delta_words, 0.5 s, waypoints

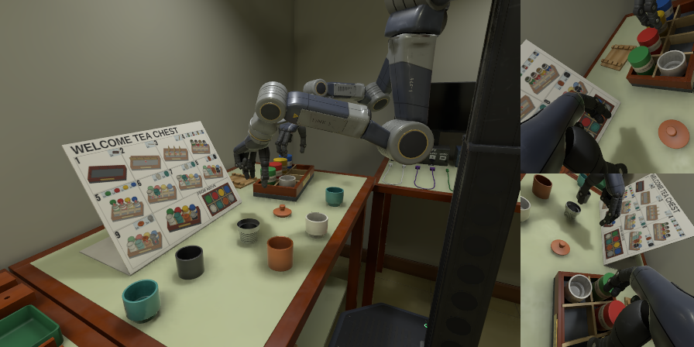R 110 223 957, 0 100 1, -83 0 -56, 69, tips 15 5 124, 23 89 125, 6 89 125, -10 40 66, -22 40 59. L -16 239 719, 0 100 1, 48 1 -88, 69, tips 15 -5 124, 23 -88 126, 6 -89 126, -10 -40 66, -21 -39 60. Base. Camera 368, -1 30 95, 100 3 0

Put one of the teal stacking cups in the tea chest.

R right 90 down 12 near 112 ccw 33 open 1t500500500i500500500m500500500r500500500l500500500 L left 96 down 1 near 169 ccw 34 close 1t500500500i500500500m500500500r500500500l500500500 B500500500
